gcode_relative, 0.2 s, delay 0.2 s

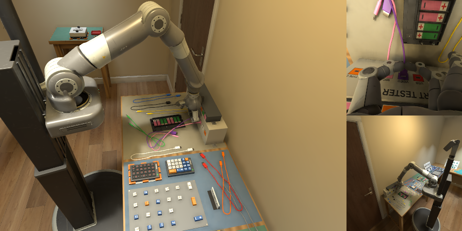R 657 40 865, 7 -3 -100, 13 99 -2, 0, tips 0 -11 158, 30 113 166, 0 10 160, -30 113 166. Base. Camera 150 -727 1716, 33 66 -68, 92 -39 7

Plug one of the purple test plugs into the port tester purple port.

G91 G1 X4.0 Y-0.7 Z1.6 A0.0 B0.0 C0.0 S0.6
M100 (thumb) 0.0 1.0 0.0
M100 (index) 0.0 -1.0 0.8
M100 (middle) 0.0 -2.0 -1.0
M100 (ring) 0.0 -1.0 0.8
M100 (base) 0.4 0.0 0.0
